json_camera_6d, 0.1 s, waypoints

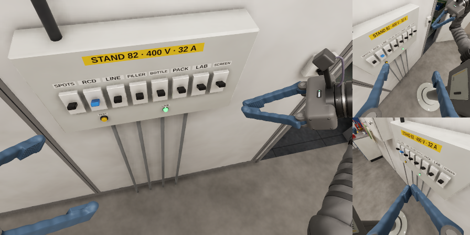R 165 -20 509, -76 6 64, 33 -82 47, 0. L -176 90 342, 43 -12 89, 70 67 -25, 124. Camera 1769, 4 -54 -84
{"right": {"position": [0.165, -0.020, 0.509], "rotation": [-0.557, -0.569, -0.605, 0.326, -0.820, 0.471], "gripper": 0.000}, "left": {"position": [-0.176, 0.090, 0.342], "rotation": [0.567, -0.734, -0.372, 0.701, 0.668, -0.250], "gripper": 0.124}}

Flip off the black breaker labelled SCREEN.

{"right": {"position": [0.160, -0.037, 0.547], "rotation": [-0.511, -0.687, -0.517, 0.522, -0.726, 0.448], "gripper": 0.000}, "left": {"position": [-0.176, 0.090, 0.342], "rotation": [0.568, -0.734, -0.372, 0.701, 0.668, -0.250], "gripper": 0.124}}
